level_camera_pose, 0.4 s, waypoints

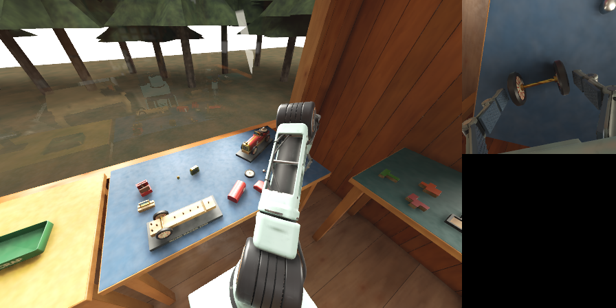R 363 631 638, 1 100 0, -87 0 49, 118. Base. Camera 676, 0 65 76, 100 0 0
R591658409501600500413500549118 B500500500

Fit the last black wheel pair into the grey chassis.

R591660409501600501413500549118
